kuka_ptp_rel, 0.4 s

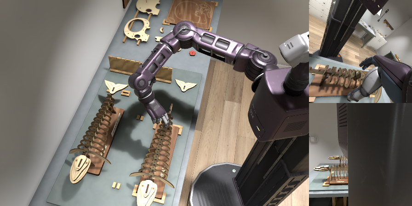R joints 93 47 -112 87 132 -73 -101, 442 -170 221, 0 0 -100, -60 80 0, 72, tips 13 -3 104, 20 82 105, 6 81 105, -9 34 55, -18 33 50. Torso joints 795. Base. Camera 578 498 1289, -10 -57 -81, -98 17 0

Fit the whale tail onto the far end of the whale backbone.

PTP_REL {A1 -0.08, A2 -0.23, A3 0.02, A4 -0.32, A5 0.07, A6 -0.08, A7 -0.06}
GRIP(72.8)
SET_base({forward -32.0, left -5.3, turn_left -12.57})
